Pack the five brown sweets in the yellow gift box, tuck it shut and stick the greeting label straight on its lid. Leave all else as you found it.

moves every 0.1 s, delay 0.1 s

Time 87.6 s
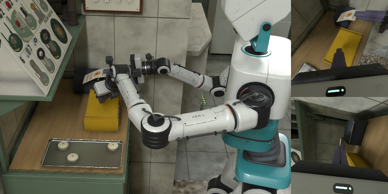C534 R459707608401516502516599500000e592728620 L459712563467579552585500553000e511667458

R512502452500499500500e505511467 L486495512
R511502452e506509469 L486495512
R511503453500499500500 L487495513
R512502452e507506470 L487495512
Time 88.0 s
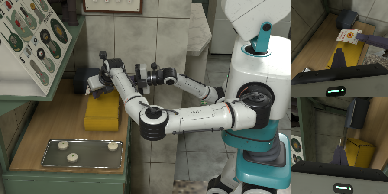C534 R464709587401516501516599500000e595733605 L453710568467579552584500554000e509666466

R511507460500499500500 L489501511
R508516474 L494512509
R505522486500499500500 L498521507
R503521494e511503501 L499523505
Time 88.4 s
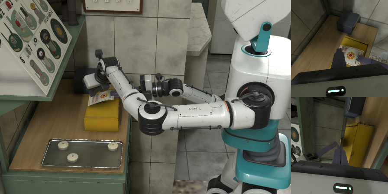C534 R469713572401516500516599500000e599736593 L449713572467579552584500554000e509666472

R502516499e506502508 L500520502
R501508500e502501505 L501516500e500504499
R500501500500500500513e500500502 L500510500
R500498500e499499501
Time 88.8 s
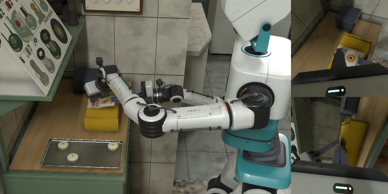C534 R470719572401516500516599500000e603737594 L449720573467579552584500554000e509670473

R500498500e499499501
Re499500501
hold
hold
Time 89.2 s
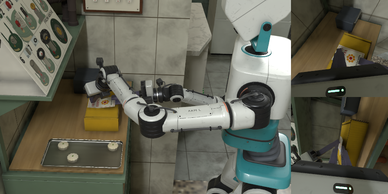C534 R470718571401516500516599500013e602736594 L449720573467578552584500554000e509670473

L500505500
R499500501
hold
hold
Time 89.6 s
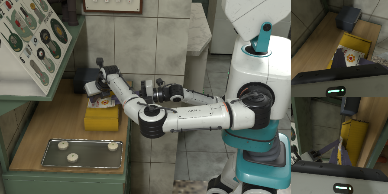C534 R470718572401516499516599500013e602736594 L449720573466578552584500554000e509670473

hold
hold
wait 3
R514499502
R527499503
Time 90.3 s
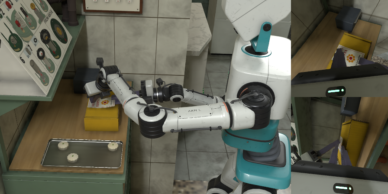C534 R471718572401516500516599500013e602736594 L449720573466578552584500554000e509670473

R529503505
R523509508 L501505500
R511518513 L507505500
R500525515 L515505499
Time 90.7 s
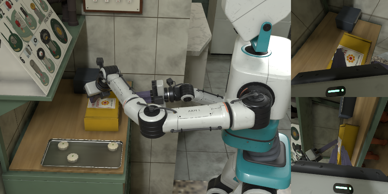C534 R482720575401516499516599500013e614738596 L449720573466578552584500554000e509670473

R492523514 L524505499
R489516511 L529506500
R492509506 L530506500
R495506503 L531505500
